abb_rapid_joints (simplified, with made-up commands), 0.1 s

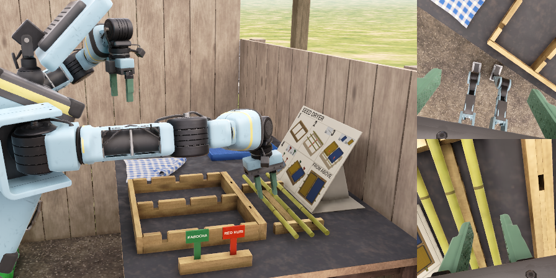R joints 121 26 -104 49 -88 75 -45, 707 -304 76, 16 -8 -98, -92 35 -18, 35. L joints 134 25 -66 101 -68 115 -95, 421 98 343, 0 0 -100, 0 -100 0, 110. Torso joints 382. Base. Camera -145 -1212 600, 55 79 -28, 82 -57 1
T_ROB_R: MoveAbsJ [121.4,26.3,-104.4,49.3,-87.8,74.9,-45.1], v10, fine, tool0;
T_ROB_R: g_MoveTo 35.5;
T_ROB_L: MoveAbsJ [134.3,24.8,-66.4,101.3,-68.3,115.5,-95.4], v10, fine, tool0;
T_ROB_L: g_MoveTo 110.0;
Set_torso [382.4];
Set_base [0.0,0.0,0.0];

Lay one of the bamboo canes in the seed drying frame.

T_ROB_R: MoveAbsJ [119.0,24.2,-104.2,45.3,-87.9,73.2,-46.8], v200, fine, tool0;
